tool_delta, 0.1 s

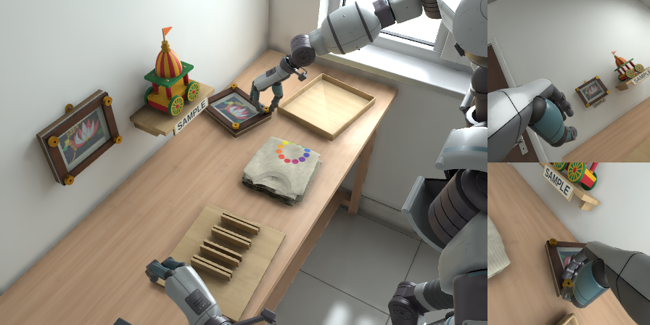R 70 1059 1348, 1 100 -1, -100 1 5, 14, tips 22 41 152, 34 75 154, 9 74 154. L -171 865 517, -56 64 53, 46 77 -44, 24, tips 21 -35 153, 30 -80 155, 6 -80 155. Base. Camera 1112, -1 71 71, 100 1 0

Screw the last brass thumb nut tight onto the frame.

R501500500500500519486t501517495i498492497m500492496 L500500500500500500499t500500500m500500500 B500500500
